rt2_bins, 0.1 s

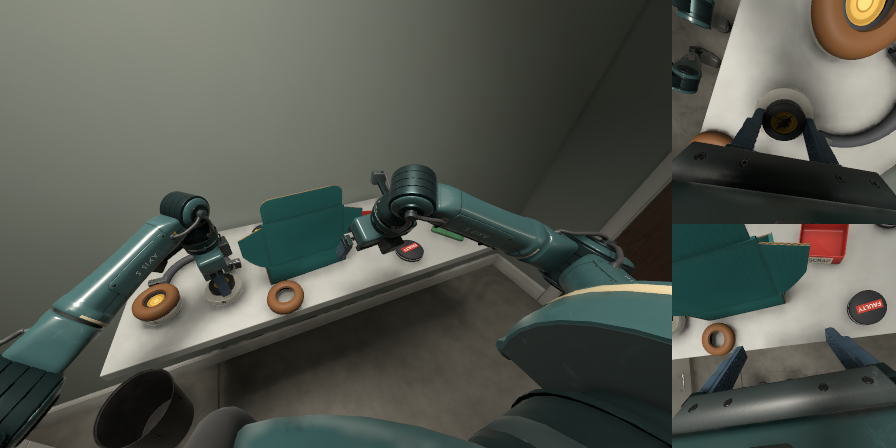R 426 -239 149, 47 2 -88, 4 -100 0, 110. L 543 80 47, 0 -1 -100, 97 26 0, 54. Base. Head -23 38. Camera 109 -34 498, 73 -31 -61, -39 -92 0

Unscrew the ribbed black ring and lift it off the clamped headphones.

0 128 128 128 128 128 128 0 128 128 128 128 128 128 106 128 128 128 128 128
